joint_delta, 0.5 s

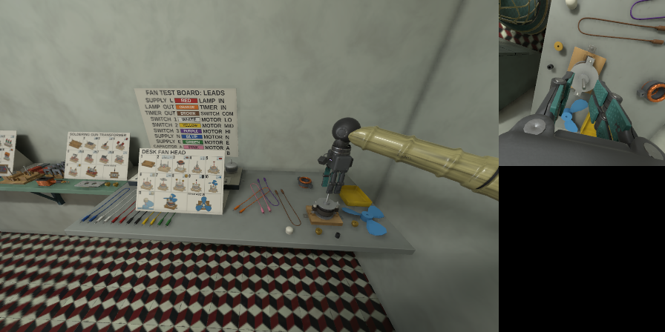R joints 110 58 84 103 103 99 -44, 714 -329 174, -1 0 -100, 100 0 -1, 38. Torso joints 479. Base. Camera 142 0 557, 89 1 -46, 1 -100 0

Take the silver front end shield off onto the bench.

R475509475514469455532500 B500500500
